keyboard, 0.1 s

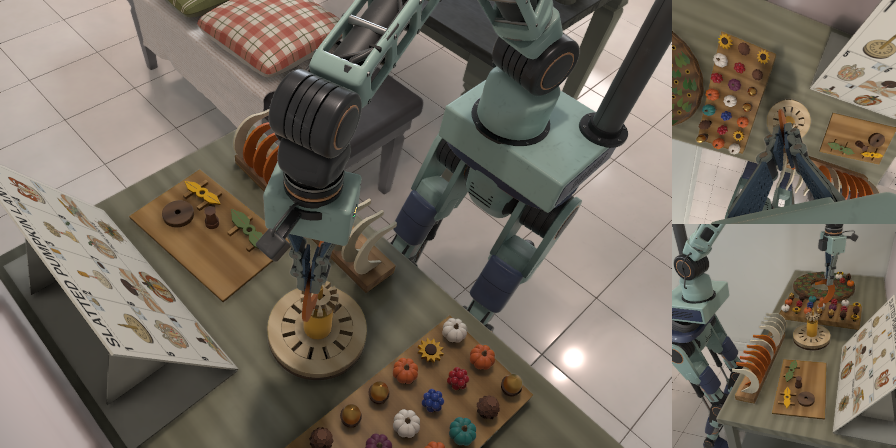R 3 657 422, 0 100 0, -97 0 24, 4. Base. Camera 939, 4 79 61, 100 -6 0

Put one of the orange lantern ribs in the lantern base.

> f23 s2 x4
